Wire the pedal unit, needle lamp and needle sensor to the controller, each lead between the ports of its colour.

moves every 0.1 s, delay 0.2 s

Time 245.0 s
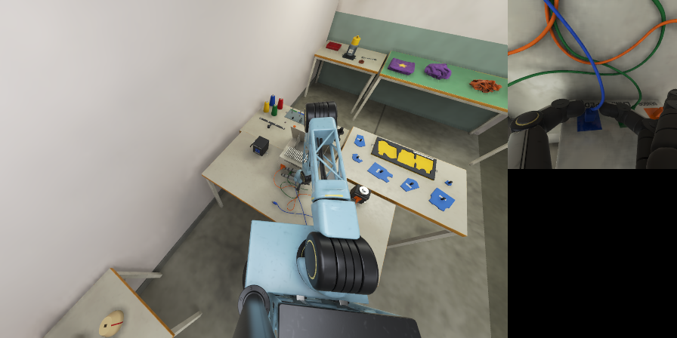C558 R591791412504591541412484544022t500476658i530625657m500521660r470620661e566614384

Rt500504500m500497501
Rt500506500m500496501
Rm500495500
Rt500504500m500495500
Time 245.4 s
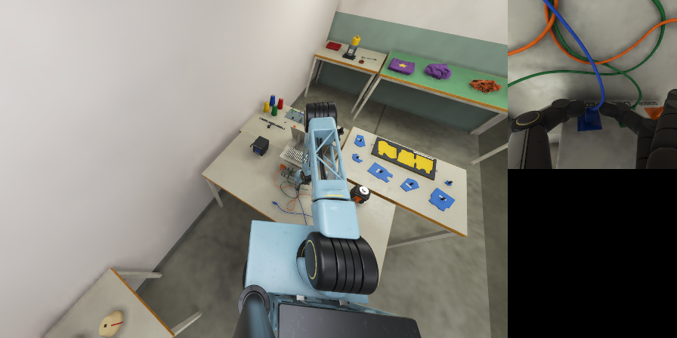C558 R590791412504591541412484544017t500478658i530625657m500519660r470620661e566614384

Rt500503500m500495500
Rt500498500m500495500
Rm500495500
Rt500501499m500497498r500504496
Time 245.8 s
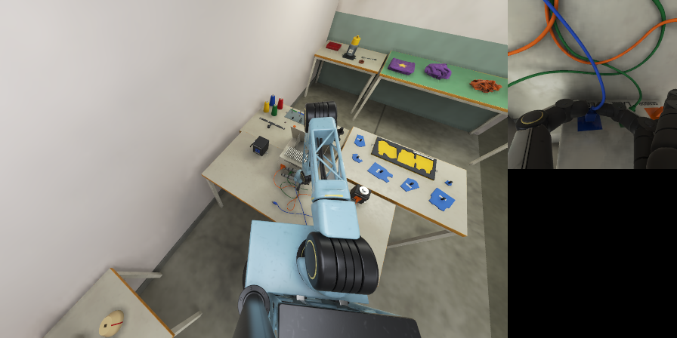C558 R590791412504591541412484544009t500482658i530625657m500514661r470620661e566614384

R500500500t500506497i500496503m500493495r500501499
Ri500491507m500493495r500496503
Rt500507497m500492495r500494505
Ri500492506r500494505
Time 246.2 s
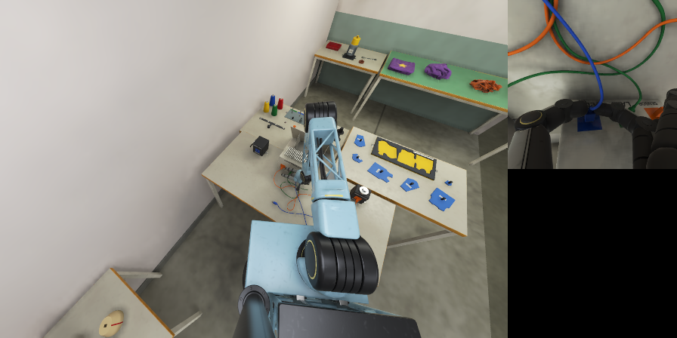C558 R590791412504591541412484544007t500482657i530620661m500512660r470617664e566615384

Rt500507497i500492506m500490494r500496503
Rt500507497i500492505m500488493r500497502
Rt500508496i500492505m500486492r500497502
Rt500509496i500492505m500484491
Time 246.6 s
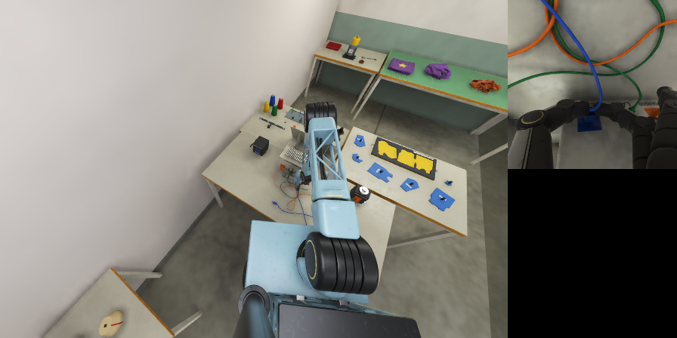C558 R590791412504591541412484544004t500484657i530612667m500512660r470611668e566615384

Rt500510495i500492505m500484491r500498501
Rt500516491i500492505m500476484
R501500503t500519488i500494503m500471478r500498501
R502500505t500520487i500496502m500471477r500497502
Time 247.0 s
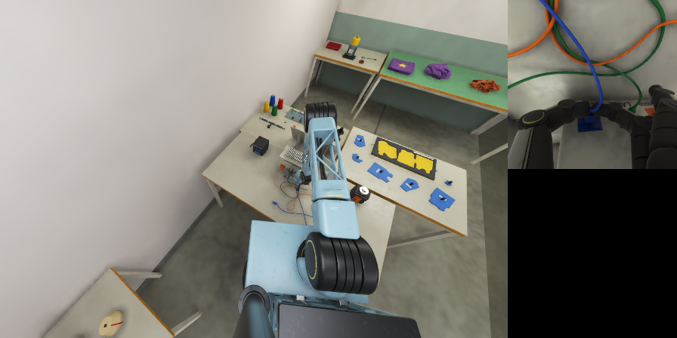C558 R590791412504591541412484544000t500485657i530603673m500509659r470607670e566615384

R502499506i500497501r500496502
R503499507i500497501m500470478
R504499508
R504499509t500519488r500497502
R504499510r500496502
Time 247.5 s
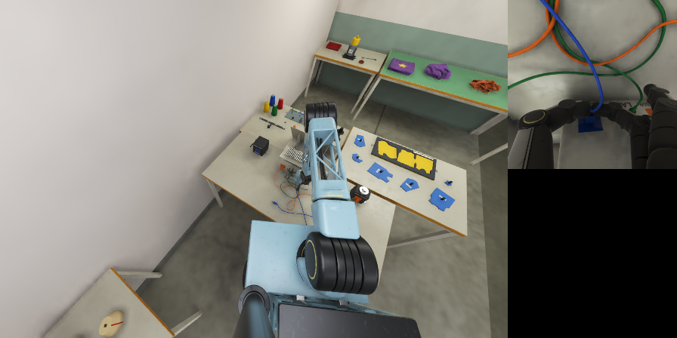C558 R591791412504591540412484545000t500486656i530596676m500508658r470603673e566615385

R505499511
hold
hold
R503498508r500498501
R502498506
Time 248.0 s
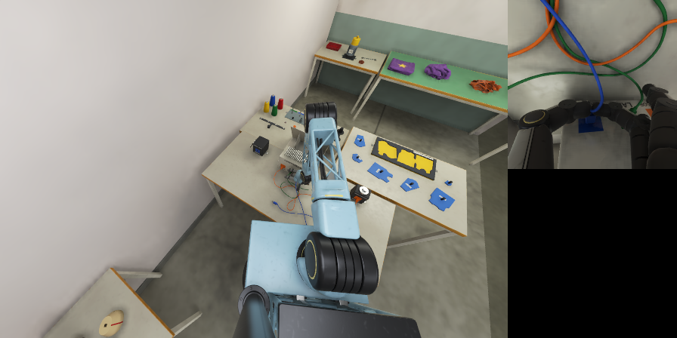C558 R591792412504591540412484545000t500487656i530595676m500509658r470598675e566615385

R502499505
hold
hold
Ri500515492r500516490
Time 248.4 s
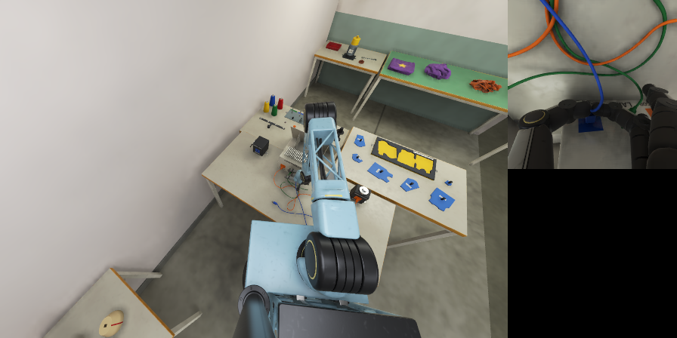C558 R591791412504591541412484545000t500487656i530595676m500509658r470597676e566615385

Ri500520488r500520488
Ri500520488r500519487
Ri500518487r500517486
Ri500513490r500509492
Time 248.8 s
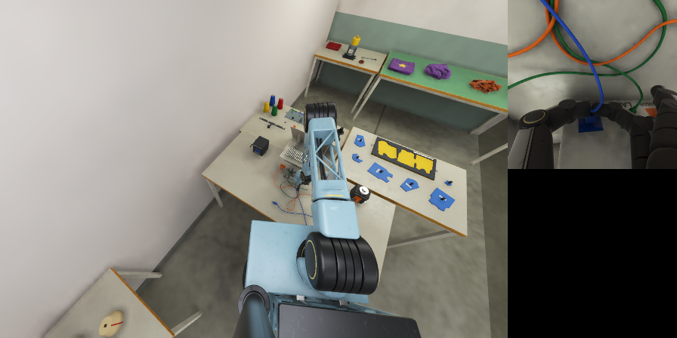C558 R591791412504591540412484545000t500487656i530609668m500509658r470613667e566615385

Ri500509492r500507494
Rr500507494
Rr500507494
hold
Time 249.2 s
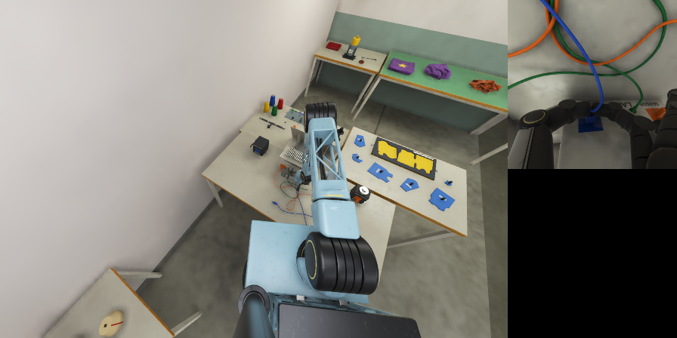C558 R591791412504591540412484545000t500487656i530625657m500509658r470621661e566615385

hold
R503499507
R503499508
R504499509
R505500510
R505499511
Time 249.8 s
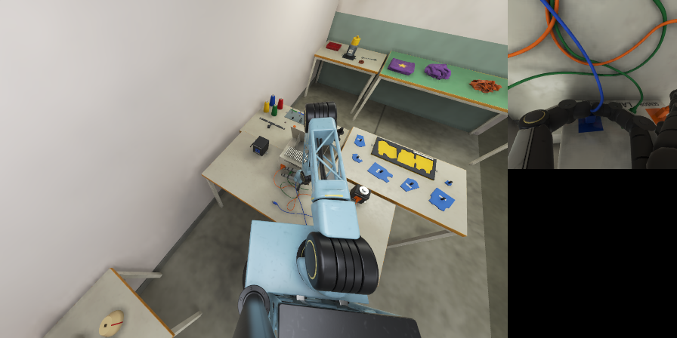C558 R591792412504591540412484545000t500487656i530626655m500509658r470625657e566615385

R505499512
hold
hold
R503499509
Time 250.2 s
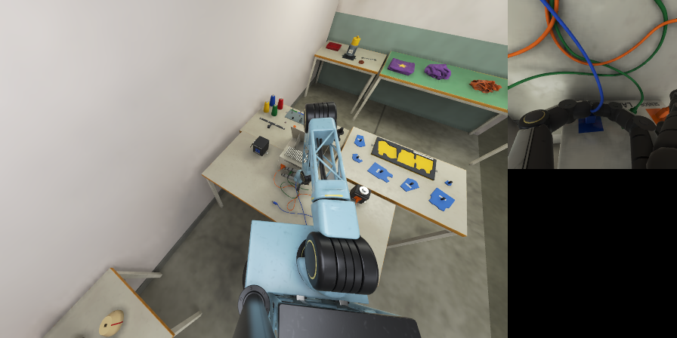C558 R591792412505591540412485545000t500487656i530626655m500509658r470625657e566615385

R501499507
R500499506
hold
R501499507
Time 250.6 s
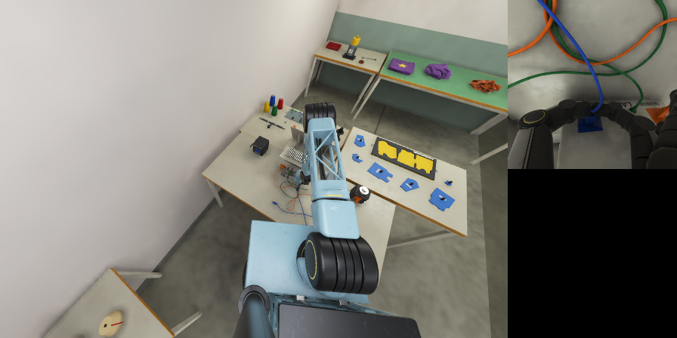C558 R591792412505591541412484545000t500487656i530626655m500509658r470625657e565615385

R502499509
R503499510
R504498512
hold
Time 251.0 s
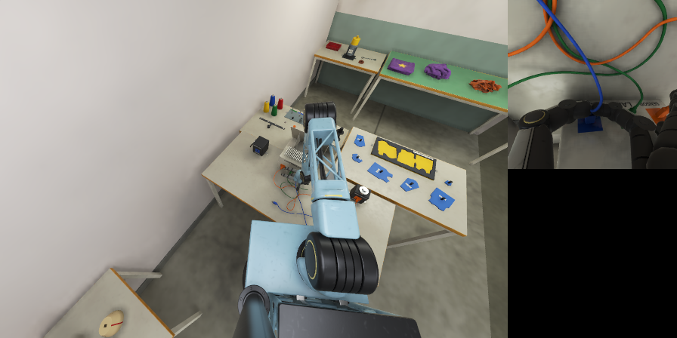C558 R591792412504591540412484545000t500487656i530626655m500509658r470625657e566615385

hold
hold
R502499508
R501499505
R500499503
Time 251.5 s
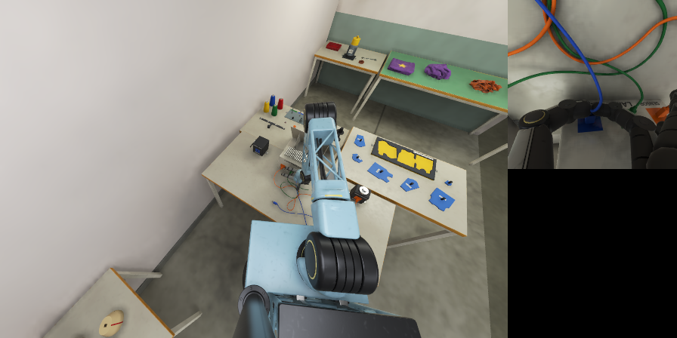C558 R591792413505591540412484545000t500487656i530626655m500509658r470625657e566615385

R500499501
R499499500
R499500499
R499500499
hold
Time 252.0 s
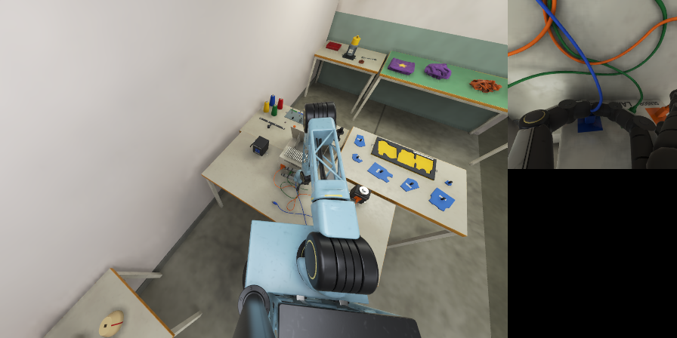C558 R590792412504591541412484545000t500487656i530626655m500508659r470625657e565615384

hold
Rt500497502i500499502m500507502r500500499
Rt500492502m500512501
Rt500487503m500518501r500501499
Rt500486502r500504496
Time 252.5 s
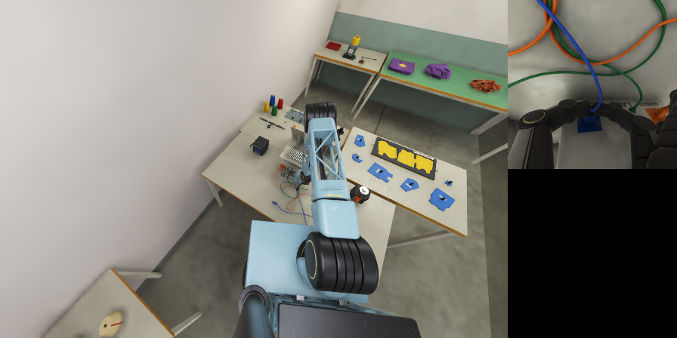C558 R590792412504591541412484544005t500484657i530626656m500513660r470622659e566615384

Rt500494500m500505500
Rt500499499m500499500r500504496
Rt500502499m500497500
hold
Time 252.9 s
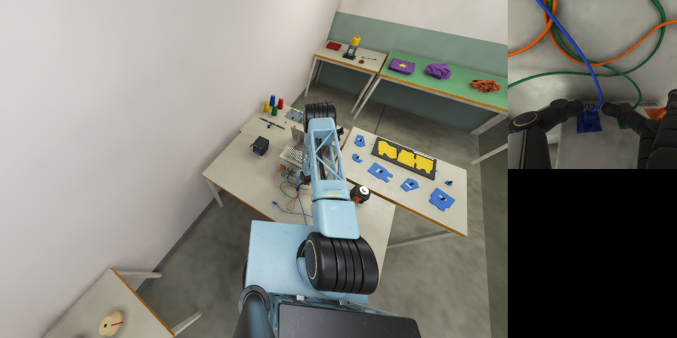C558 R590792412504591541412484544027t500474658i530625657m500524660r470622659e565615384

hold
R500487500
R499475499
R491467490500498500500
R481467479499495499500
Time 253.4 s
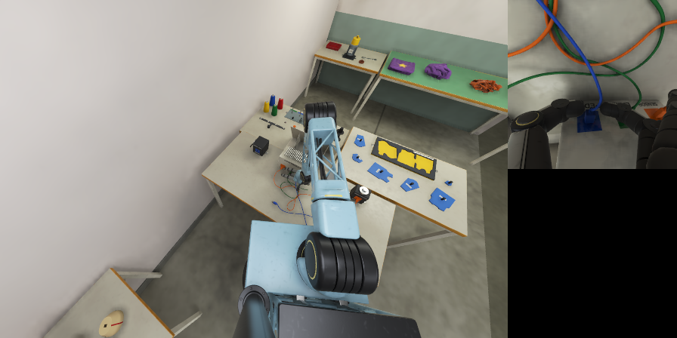C558 R590788412504591541412484544023t500476658i530625657m500522660r470622659e565610384

R473473471498487496500
R470481468497479493500
R471488469497475491500
R474491472498474490500
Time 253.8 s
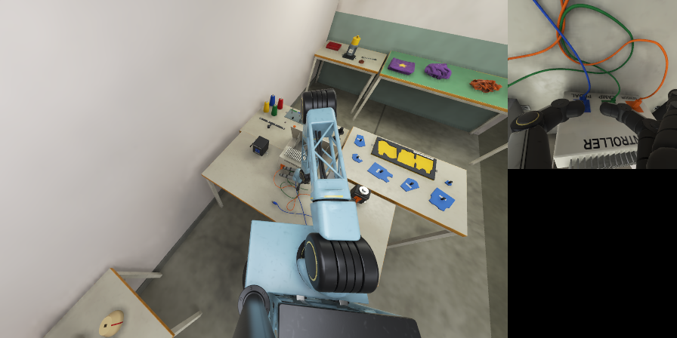C558 R583777404502592540408487536023t500476658i530625657m500522660r470622659e557600383

R475493474499474490500
R476495475500474491500
R477497475501474491500
R478498475502474491500
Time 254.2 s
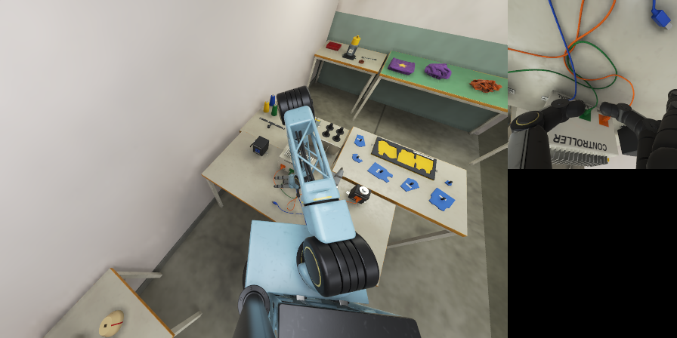C558 R570772391500593538400502495023t500476658i530625657m500522660r470622659e529601380

R478499475504474491500
R477500475505474491500e447525484
R476501473505474492500e449529481
R475503471506475493500
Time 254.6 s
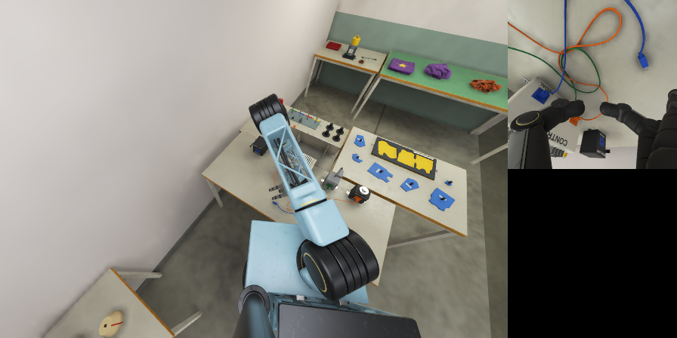C558 R561771380497591541411516458023t500476658i530625657m500522660r470622659e506609374

R471507467507475494500
R470510465507477495500
R474514467505486497500
R480516474
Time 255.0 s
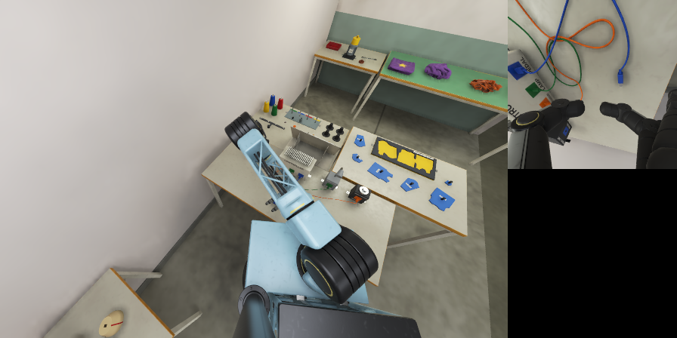C558 R549773368490588546435529430023t500476658i530625657m500522660r470622659e485625363

R489512485
hold
hold
hold
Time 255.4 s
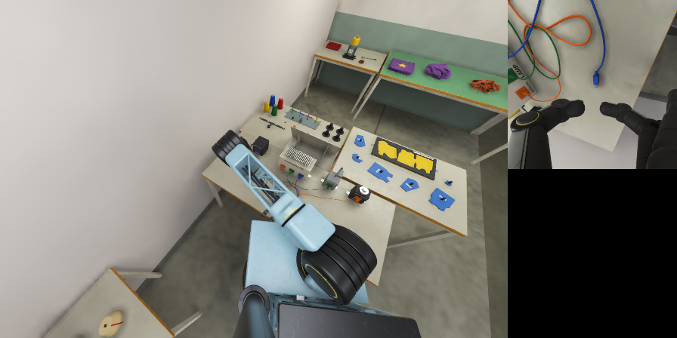C558 R542778359488587548441532426023t500476658i530625657m500522660r470622659e479633358

Rt500494509i500487510m500489503r500494505
Ri500477517r500485511
Rm500489503r500489508
Rt500496504i500475514m500489502r500485510
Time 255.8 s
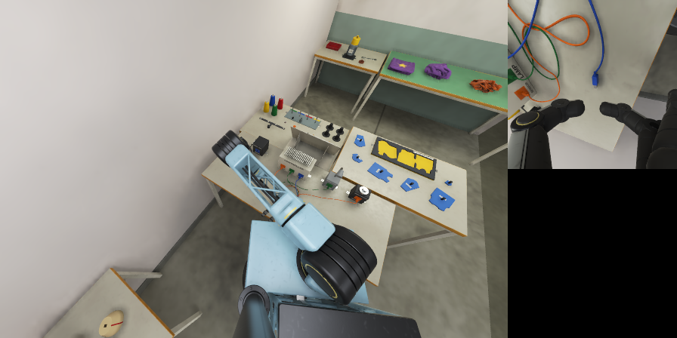C558 R542778359488587548441532426023t500475659i530623659m500521661r470621660e479633358

Rt500498503i500474512m500489502r500475513
Rt500498502i500473511m500489501r500474512
Rt500499502i500473508m500489501r500473511
Ri500472506m500491500r500472508
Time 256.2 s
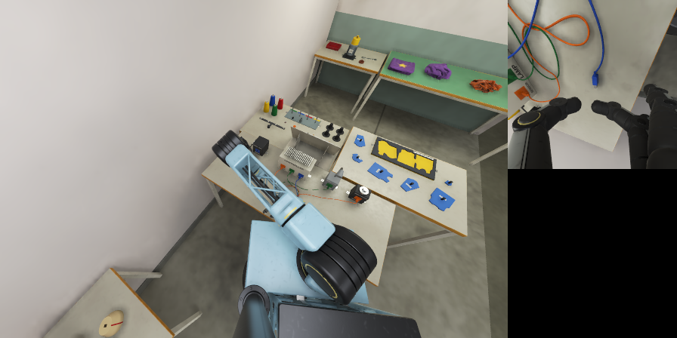C558 R542778359488587548441532426015t500469668i530593678m500507665r470598676e479633358

Ri500472504r500472506
Rt500499501i500472502r500472504
Rt500497502i500472500r500471502
Rt500491504i500472498r500471500
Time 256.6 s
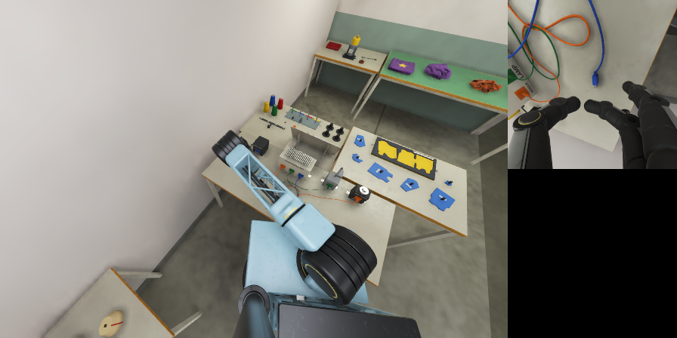C558 R542778359488587548441532426005t500466672i530555687m500495666r470559690e479633358

R500501500
R500506500500500501500i500480496r500482498
R500512500501500502500i500481495r500488498
R500515501501500502500i500481494r500490498
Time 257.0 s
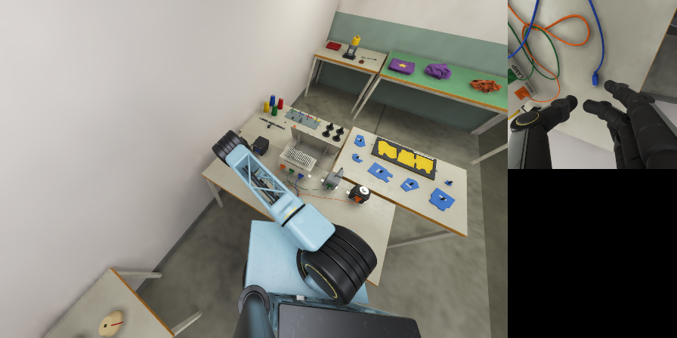C558 R542778359488587548441532426011t500460675i530527686m500494665r470530690e479633358

R500516501501500502500i500486495r500493498
R500516500501500502500i500490495r500495498
R500516500501500502500i500494496r500495498
R500516500i500495496r500496498
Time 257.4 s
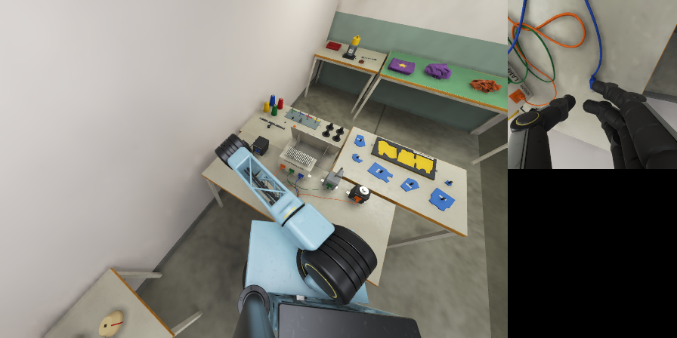C558 R542784360485586549440531427014t500457676i530504680m500494665r470516688e482641359

R500516500501500501500i500495496r500495497
R500516500i500496496r500495497
R500514500i500496496r500495497
R500509500i500496496r500495497
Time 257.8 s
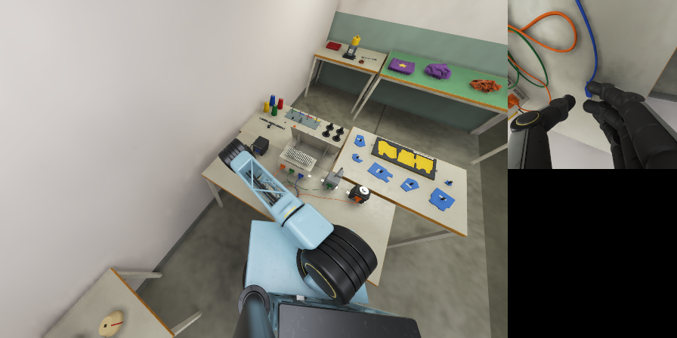C558 R542791360484585550439531427014t500457676i530498675m500494665r470510685e483648359

Ri500496495r500495497
Ri500496495r500495496
Ri500497495r500495496
Ri500497495r500495496
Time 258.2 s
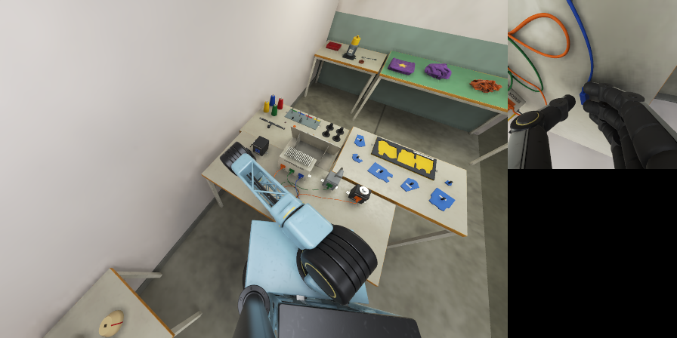C558 R542795360483585550439531427014t500457676i530493670m500494665r470505681e483650359

Ri500497495r500495496
Ri500497495r500500498
Ri500497495r500495496
Ri500497495r500495495
Ri500497494r500494495
